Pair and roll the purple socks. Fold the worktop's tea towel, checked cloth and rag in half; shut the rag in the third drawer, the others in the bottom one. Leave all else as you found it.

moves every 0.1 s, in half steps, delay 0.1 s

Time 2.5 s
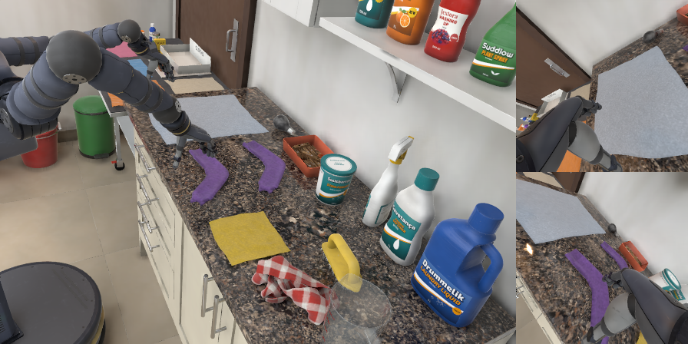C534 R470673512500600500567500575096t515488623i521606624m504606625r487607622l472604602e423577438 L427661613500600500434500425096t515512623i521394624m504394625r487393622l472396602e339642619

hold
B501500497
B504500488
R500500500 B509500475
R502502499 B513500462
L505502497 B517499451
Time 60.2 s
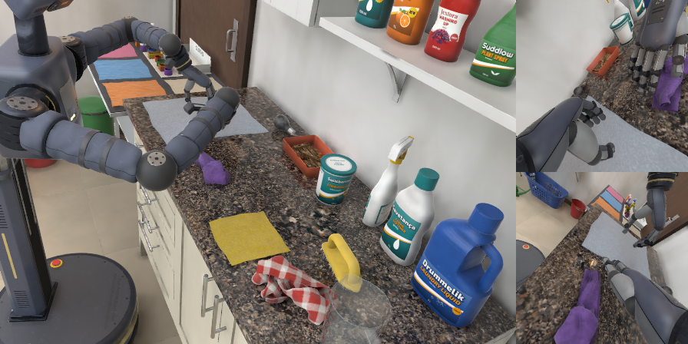C534 R482677533503600492469509595030t556604573i527643597m504654602r483644599l460623585e456644446 L466667589500600500400500503045t515483624i521424625m504423625r487423622l472422609e392628653

R508512430521504507500
R507514436519504507500
R508516440517504506500
R508518440513504505500
R509520443510506502500e471512456
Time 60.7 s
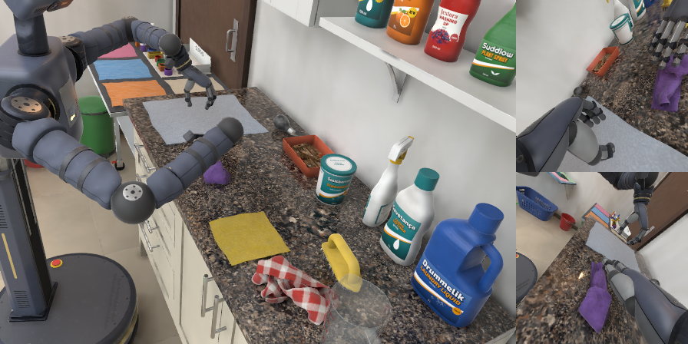C534 R485681513497599513473487595030t556604574i527644597m504654602r483645597l460623585e446654425 L466667588500600500400500503045t515483624i521424625m504423625r487423622l472422609e392628653

R509522445508506502500e473506459
R508524447506506501500
R510528447506508501500
R509532453504508501500
R507534463501508502500
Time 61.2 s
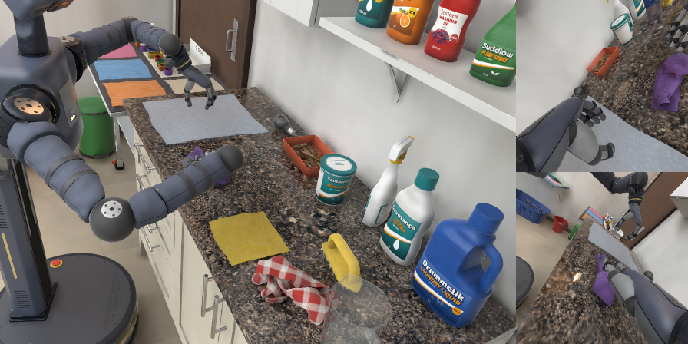C534 R487687499496598520480480596030t556604574i527644597m504654602r483645597l460623585e438656415 L466667588500600500400500503045t515483624i521424625m504423625r487423622l472422609e392629653

R504530476
R502526490500502500500
R500524498
R500522502
R500520502
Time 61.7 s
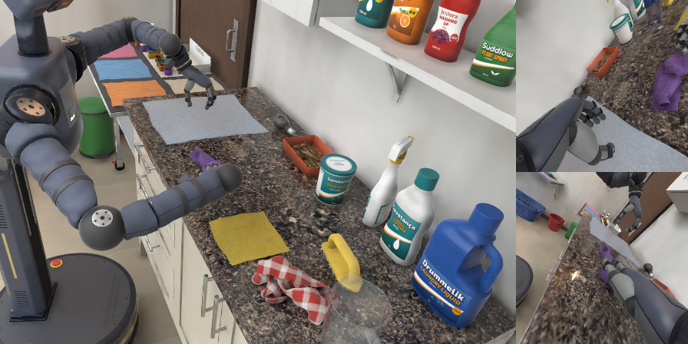C534 R488694495496598521483479596030t556604574i527644597m504654602r483645597l460623585e436659414 L466667588500600500400500503045t515483624i521424625m504423625r487423622l472422609e392629653

R499518504
R499514504
hold
hold
hold
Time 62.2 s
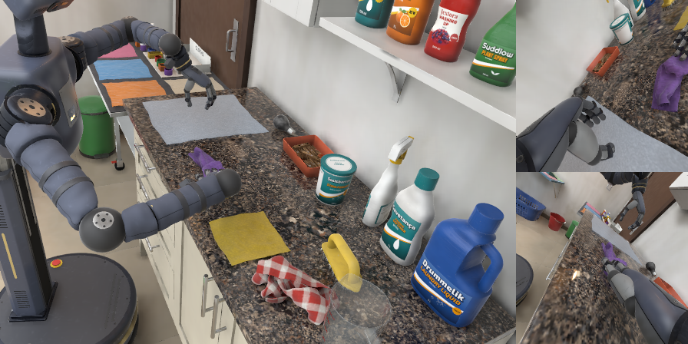C534 R488698495496598520483479596030t556604574i527644597m504654602r483645597l460623585e435660415 L466667588500600500400500503045t515483624i521424625m504423625r487423622l472422609e392629653

R501500506500498500500
R499500514502496500500
R498498518502496500500
R498498518502496500500
R498498516
R498500516500496500500
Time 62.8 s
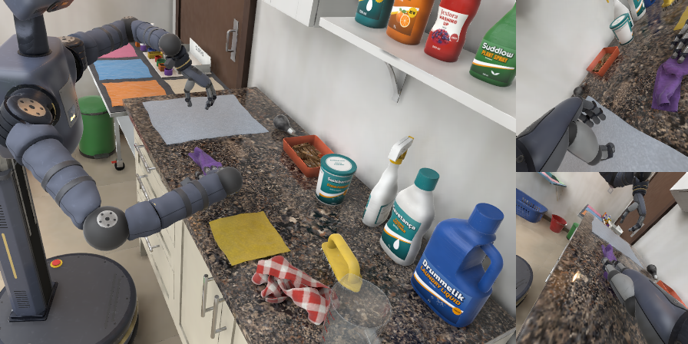C534 R487698499495598522480478595030t556604574i527644597m504654602r483645597l460623585e437661417 L466667588500600500400500503045t515483624i521424625m504423625r487423622l472422609e392629653

R498500518502496500500
R498498518502496500500
R498498516502496500500
R498498518500496500500
R498500518500496500500e508496510
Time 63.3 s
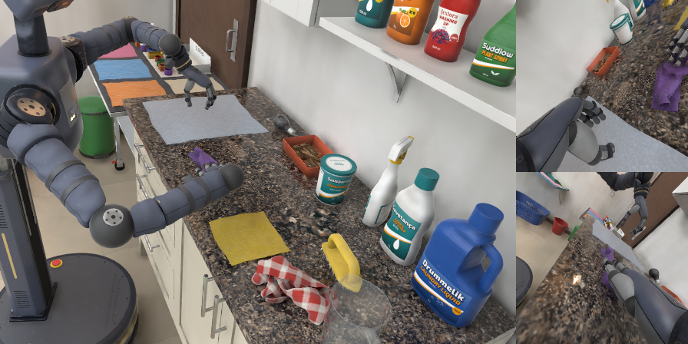C534 R487698504494597523476477594030t556604574i527644597m504654602r483645597l460623585e439662421 L466667588500600500400500503045t515483624i521424625m504423625r487423622l472422609e392629653

R498500516502496500500e506496508
R498500516502496500500
R496498516502496500500
R498498510
R499500504
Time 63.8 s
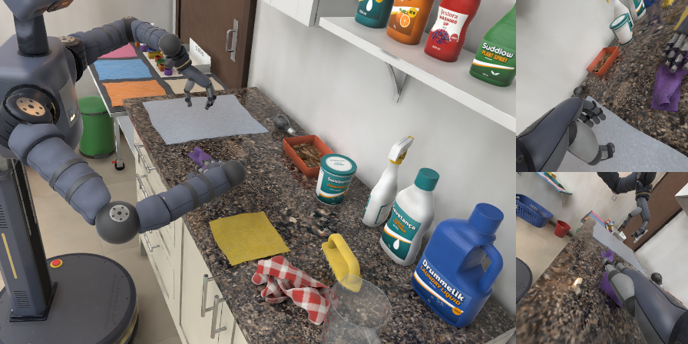C534 R486698508493597523473476593030t556604574i527644597m504654602r483645597l460623585e441662423 L466667588500600500400500503045t515483624i521424625m504423625r487423622l472422609e392629653

hold
hold
R500508500502500500500
R500516500506500501500
R500516500
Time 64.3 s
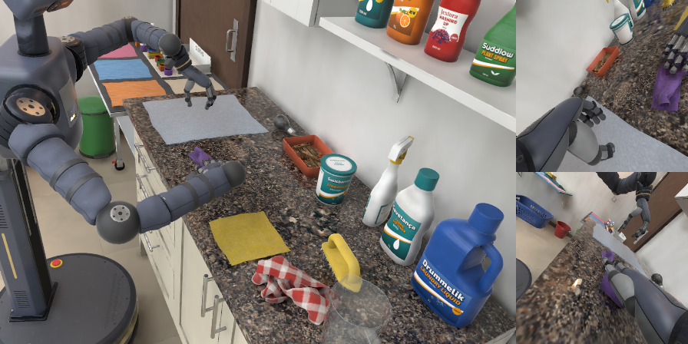C534 R486699508493596525473474593030t556604574i527644597m504654602r483645597l460623585e441663423 L466667588500600500400500503045t515483624i521424625m504423625r487423622l472422609e392629653

R500510500
R500504500502500500500
R499502498
R499502494500502500500
R500502492
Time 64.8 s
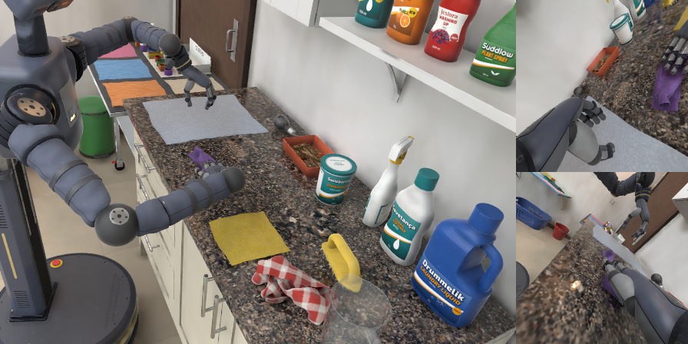C534 R486701508492596527474472592030t556604574i527644597m504654602r483645597l460623585e440664423 L466667588500600500400500503045t515483624i521424625m504423625r487423622l472422609e392629653

R498500489500502500500
R499500487500504500500
R499500485500504500500
R500500484500504500500
R500500482500504500500
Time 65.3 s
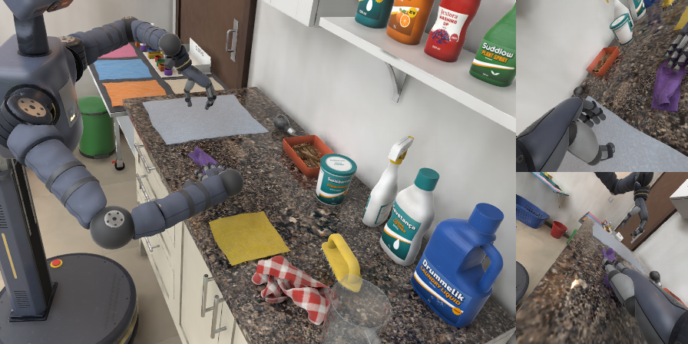C534 R486701504493596527477472593030t556604574i527644597m504654602r483645597l460623585e438664420 L466667588500600500400500503045t515483624i521424625m504423625r487423622l472422609e392629653

R501500480500504500500
R501500478500506500500
R500500475500506500500
R500500473500506500500
R500500475500506500500
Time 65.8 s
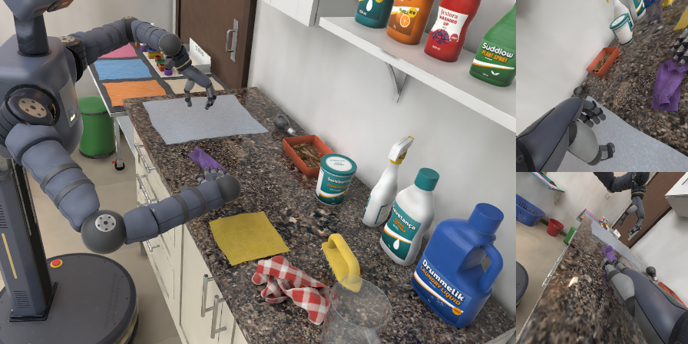C534 R486701498495596527481472594030t556604574i527644597m504654602r483645597l460623585e435664416 L466667588500600500400500503045t515483624i521424625m504423625r487423622l472422609e392629653

R500500484
hold
hold
hold
R501480504500502500500 L500496525500498500500
R501458506500504500500 L503490550500496500500
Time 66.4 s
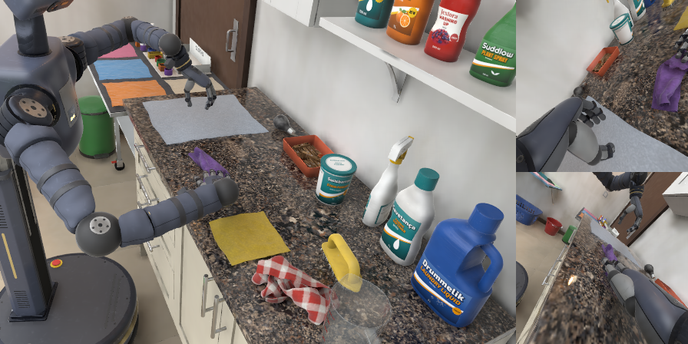C534 R486701496495596527483472595030t556604574i527644597m504654602r483645597l460623585e434663414 L466667589500600500400500503045t515483624i521424625m504423625r487423622l472422609e391629654

R500450510500504500500e508476494 L502488562500496500500
R501454515500504500500 L501490564500496500500
R503460515500504500500 L502492562500496500500
R502466517500504500500 L502492560500496500500
R502466519502504500500 L500492560
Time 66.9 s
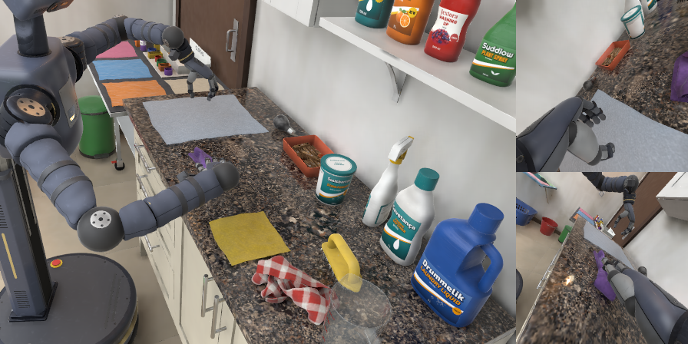C534 R487690499496596527486472595030t556604574i527644597m504654602r483645597l460623585e435659414 L466664603500600500400500500045t515483624i521424625m504423625r487423622l472422609e382629657

R499468520504504501500 L500494562500496500500
R499468522506504499500 L500494562
R500472525506504499500 L500494560500496500500
R502474527506504499500 L500496560
R501476529508504502500 L500496562500498500500
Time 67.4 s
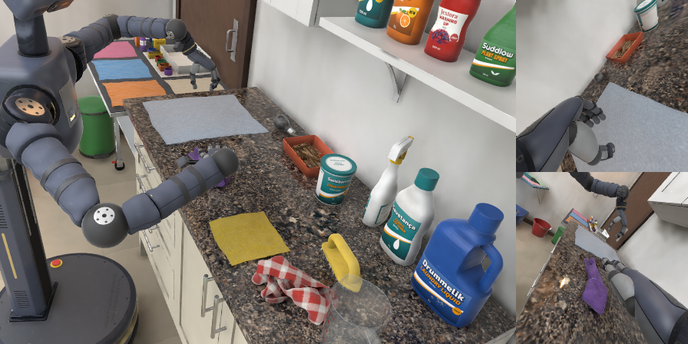C534 R487681506497595531490469594030t556604574i527644597m504654602r483645597l460623585e438657416 L467662621500600500400500496045t515483624i521424625m504423625r487423622l472422609e372630659

R500480533510504502500 L500496562500498500500
R499484533508504500500 L499496557
R499490520506502499500 L500498535502498500500
L499500512
hold
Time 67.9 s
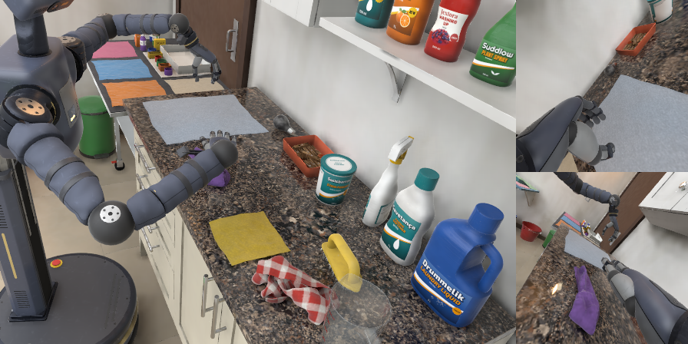C534 R487677513498593537493463593030t556604574i527644597m504654602r483645597l460623585e439658418 L467662634500600500400500495045t515483624i521424625m504423625r487423622l472422609e368630659

hold
hold
hold
Rt503499501i500498502
Rt518481512i498490511m500494506r500498502
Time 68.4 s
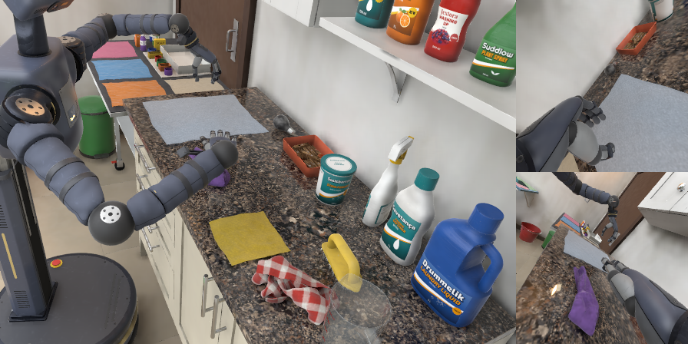C534 R487677513497593538493462592030t556604574i527644597m504654602r483645597l460623585e439658418 L467662634500600500400500494045t515483624i521424625m504423625r487423622l472422609e368630659

Rt521453530i496479519m500481515r502489510l502497504
Rt500424544i495470522m500465520r503479517l505493509
Rt458409541i496471518m500464517r504473518l509487513
Rt445426523m500475509r503479512l510485513
Rt456459506m500485503r502484507
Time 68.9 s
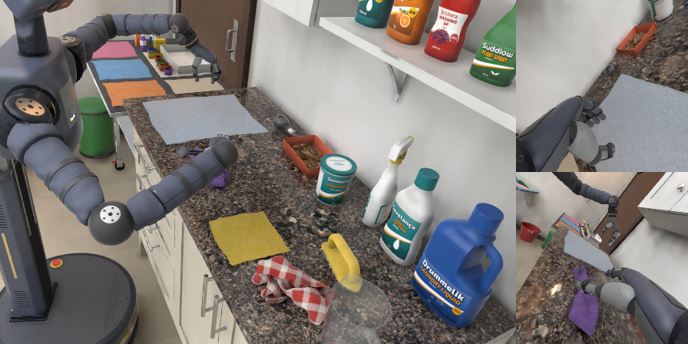C534 R487677513497593538493462592069t564534618i522615620m504621622r485625613l465617593e439658418 L467662634500600500400500494045t515483624i521424625m504423625r487423622l472422609e368630659

Rt480479497r501489504
Rt490491497l501497502
Rt493495498l501499501
hold
hold
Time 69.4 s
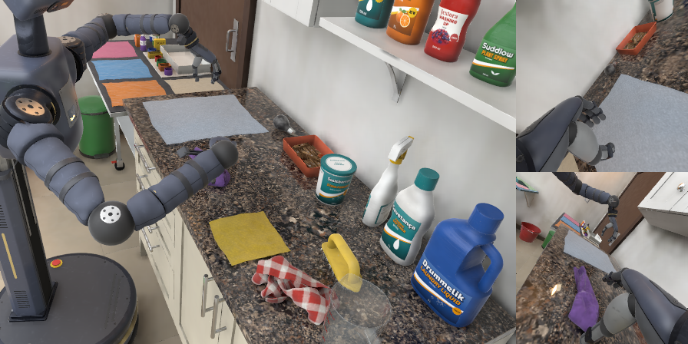C534 R487677513497593538493462592096t516488623i521606624m505607625r487607621l471605602e439658418 L467662634500600500400500494045t515483624i521424625m504423625r487423622l472422609e368630659

hold
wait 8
R498512500512510501500t500506501i500495501m499497500r500496500l500498501
R496524499522518501500t500517502i500486501m499489500r500488500l500492504
R495530497525520500500t500517501i500485501m500488500r500487500l500492504
R497526497519516498500t500514501i500488500m500488500r500487500e466524478
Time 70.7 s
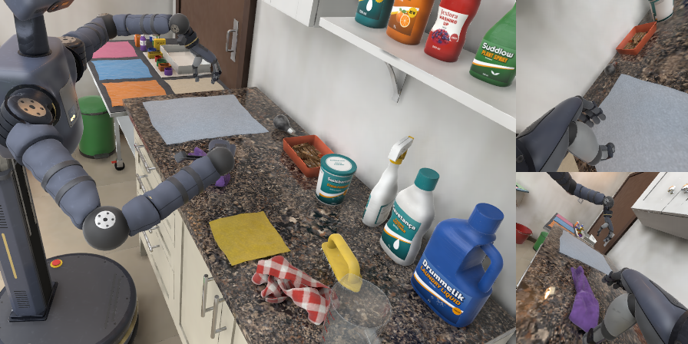C534 R487680513500588547501453588085t515498624i521596626m504600625r487599621l472600605e433664414 L467662634500600500400500494045t515483624i521424625m504423625r487423622l472422609e368630659

R498524500510508500500t500512500i500488500m500488500r500487500l501495503e480514489
R500522500t500507500i500488500m500488500r500487500l501488503
R500520500t500507500i500489500m500488500r500488500l501489503
R498520500t500504500i500495500m500490500r500495500l500489501
R499518498t500503500i500497500m500495500r500496500l499494499
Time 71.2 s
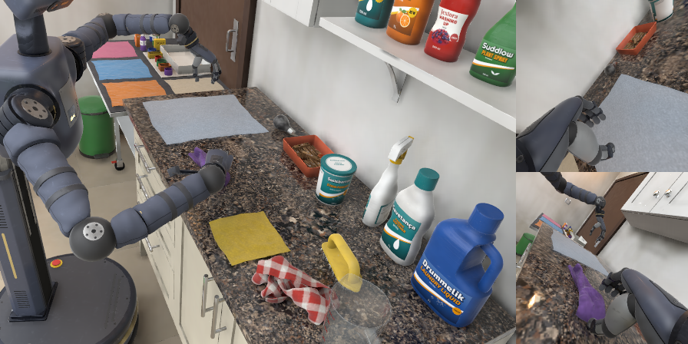C534 R487686513503585553506447585052t515513625i521578625m504582625r488580621l474583611e430667413 L467662634500600500400500494045t515483624i521424625m504423625r487423622l472422609e368630659

R500516498t500503500m500497500
R500514498t500501500i500498500
R500512498t500508499i500495499m500497499
R500508498t500503500i500498500m500499500
Rt500501500i500501500
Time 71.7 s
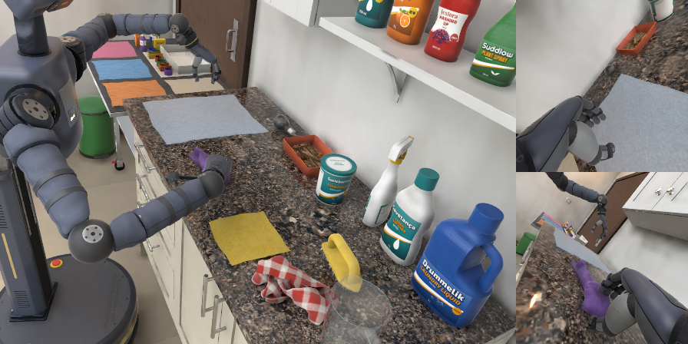C534 R487690513503585553506447585042t515519624i521574625m504576625r488577621l472579609e429669413 L467662634500600500400500494045t515483624i521424625m504423625r487423622l472422609e368630659

Rt500497500
hold
Rt500504500i500496500m500496500r500496500l500496500
R500500502502500499500m500495500
R500502502506500499500i500495500m500495500r500495500l500496500
R500504502506500499500t500504500i500495500m500495500r500495500l500495500
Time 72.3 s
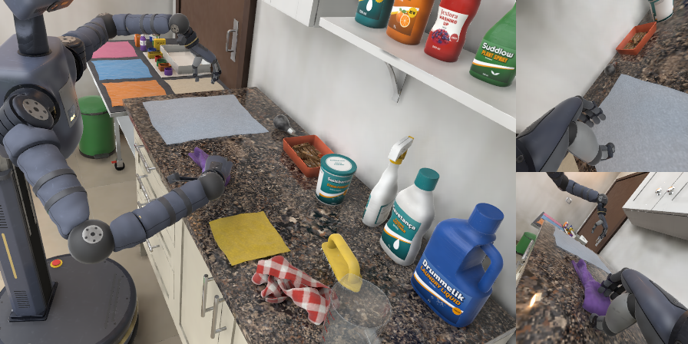C534 R487690513504584554505446584037t515521624i521572625m504573625r488574621l472576609e429669413 L467662634500600500400500494045t515483624i521424625m504423625r487423622l472422609e368630659

R501504502504500499500t500504500i500495500m500495500l500495500
R501502504504500501500i500495500m500495500r500496500l500495500
R499502504t500504500i500495500m500495500r500496500l500495500
R499502504502500500500t500504500i500495500m500495500r500496500l500495500
R499502504t500504500i500495500m500495500r500496500l500495500
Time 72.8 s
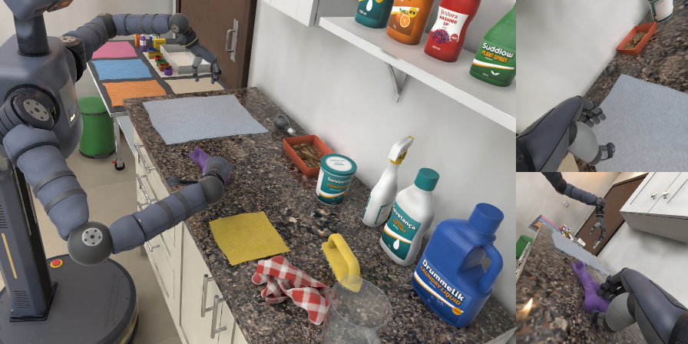C534 R487691514503582557505443582026t515525624i521566625m504566625r488568621l472569609e428671414 L467662634500600500400500494045t515483624i521424625m504423625r487423622l472422609e368630659

R501502504t500504500i500495500m500495500r500496500l500494500
R501502504t500504500i500495500m500495500r500496500l500494500
R501500504498500500500t500504500i500495500m500495500r500496500l501494500
R499500504t500505500i500495500m500495500r500496500l501494500
R499500504496500499500t500505500i500494500m500495500r500496500l500494500
